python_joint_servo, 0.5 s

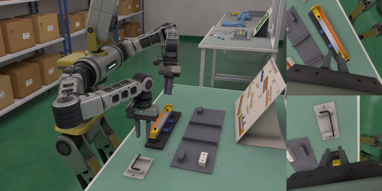R joints 90 67 -84 129 -86 95 151, 336 -243 89, 0 0 -100, -100 -2 0, 26. L joints 112 39 -98 118 -69 73 -58, 355 62 150, -1 -26 -97, -70 69 -18, 19. Torso joints 368. Base. Camera 652 -1183 650, -29 88 -38, 95 31 -1
right.servo_j([1.572, 1.165, -1.471, 2.254, -1.506, 1.650, 2.637])
right.gripper.move(0.026)
left.servo_j([1.952, 0.678, -1.713, 2.068, -1.199, 1.265, -1.017])
left.gripper.move(0.019)
torso.move(0.368)
base.move(0.000, 0.000, 0.000)

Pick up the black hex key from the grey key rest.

right.servo_j([1.514, 1.361, -1.508, 2.236, -1.573, 1.591, 2.464])
left.servo_j([2.028, 0.752, -1.744, 2.060, -1.053, 1.094, -0.129])
left.gripper.move(0.026)
torso.move(0.370)
